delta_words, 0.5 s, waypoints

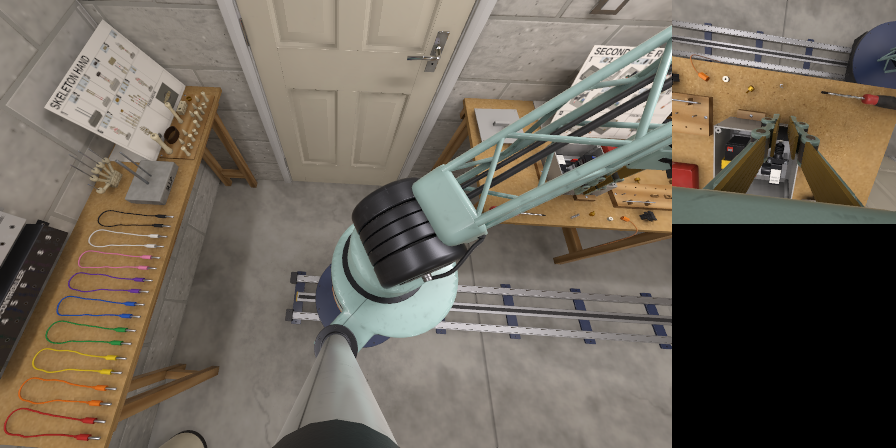R 842 714 410, 0 100 0, -100 0 6, 17. Base. Head -45 69. Camera 1627, 0 93 36, 100 0 0

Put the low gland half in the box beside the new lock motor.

R right 1 down 38 close 17 B500500500
